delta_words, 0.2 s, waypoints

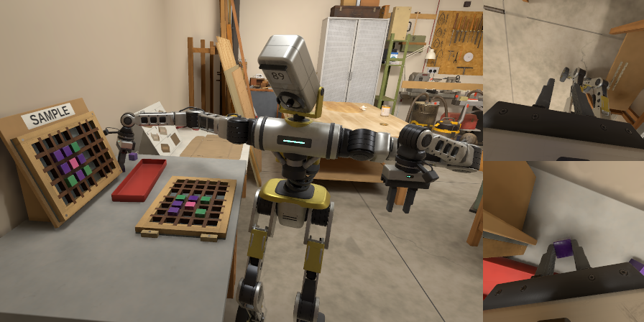R -530 502 1261, -22 97 -12, -49 0 87, 31. L 460 405 753, 0 100 0, -99 0 11, 35. Base. Camera 536, 1 35 94, 100 -3 0

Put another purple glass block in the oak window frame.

R right 0 tipaway 0 close 10 B500500500
